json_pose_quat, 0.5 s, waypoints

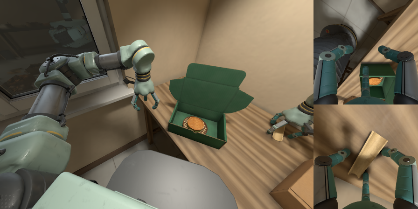R 572 -502 15, 0 0 -100, 50 87 0, 85, tips 0 -50 147, 44 26 146, -44 25 146. L 450 182 125, 0 0 -100, 92 40 0, 69, tips 0 42 147, 37 -21 146, -37 -21 147. Base. Camera 105 22 495, 68 21 -70, 29 -96 0
{"right": {"position": [0.572, -0.502, 0.015], "rotation": [0.001, -0.258, -0.966, -0.001], "gripper": 0.085, "thumb": [0.000, -0.050, 0.147], "index": [0.044, 0.026, 0.146], "middle": [-0.044, 0.025, 0.146]}, "left": {"position": [0.450, 0.182, 0.125], "rotation": [0.001, 0.547, 0.837, 0.002], "gripper": 0.069, "thumb": [0.000, 0.042, 0.147], "index": [0.037, -0.021, 0.146], "middle": [-0.037, -0.021, 0.147]}, "base": [0.000, 0.000, 0.000]}

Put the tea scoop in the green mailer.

{"right": {"position": [0.572, -0.502, 0.014], "gripper": 0.057, "thumb": [0.000, -0.034, 0.146], "index": [0.031, 0.018, 0.147], "middle": [-0.031, 0.018, 0.147]}, "left": {"position": [0.450, 0.183, 0.125], "gripper": 0.068, "index": [0.037, -0.022, 0.147]}}
